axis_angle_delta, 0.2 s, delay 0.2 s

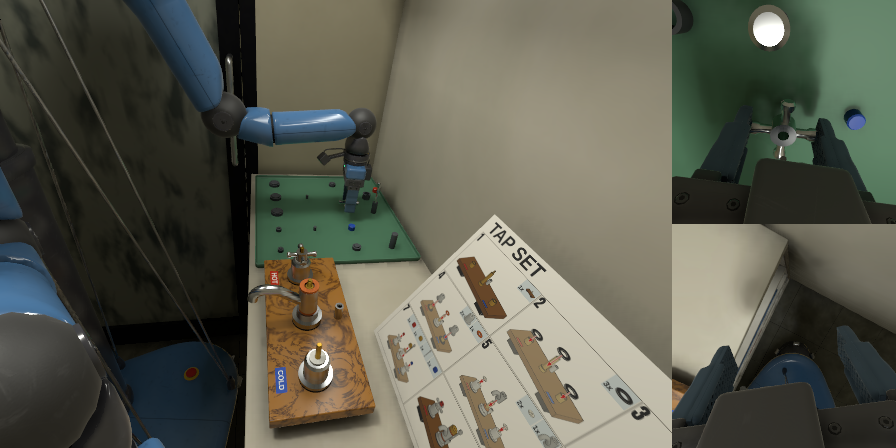R 344 -463 132, 18 -16 -97, -68 -73 0, 94. L 543 303 46, 0 0 -100, 3 -100 0, 57. Base. Camera 433 -507 511, 8 83 -56, 99 -2 11

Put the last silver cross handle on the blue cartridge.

right position: 0.0 0.0 0.0
left position: -0.8 -5.4 5.7; rotation: -0.01 0.02 -1.00 8.6; gripper: 4.9
base: 0.0 0.0 0.0
